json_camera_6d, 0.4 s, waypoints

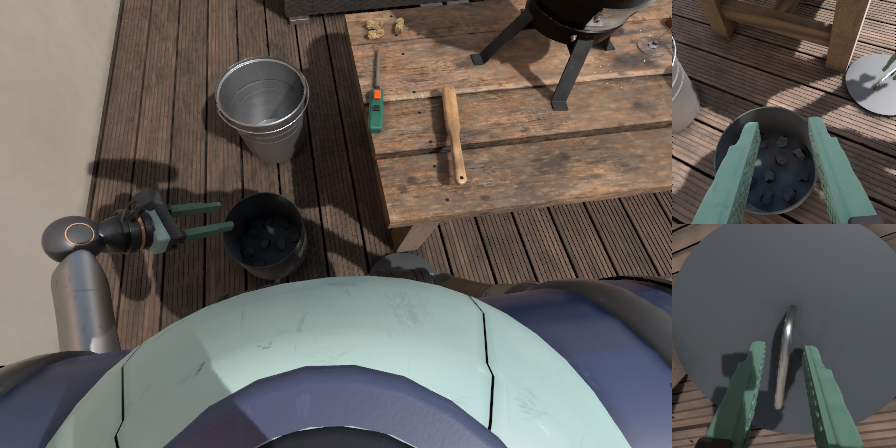R 232 198 943, -8 22 97, -28 93 -24, 31. L -227 -14 613, 59 -16 79, 59 75 -29, 40. Camera 1005, 0 -36 -93
{"right": {"position": [0.232, 0.198, 0.943], "rotation": [0.955, 0.296, 0.015, -0.285, 0.929, -0.236], "gripper": 0.031}, "left": {"position": [-0.227, -0.014, 0.613], "rotation": [0.545, -0.641, -0.540, 0.594, 0.750, -0.291], "gripper": 0.040}}

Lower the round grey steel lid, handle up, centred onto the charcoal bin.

{"right": {"position": [0.234, 0.197, 0.947], "rotation": [0.955, 0.298, 0.013, -0.286, 0.928, -0.237], "gripper": 0.031}, "left": {"position": [-0.227, -0.015, 0.613], "rotation": [0.542, -0.634, -0.551, 0.585, 0.756, -0.294], "gripper": 0.040}}
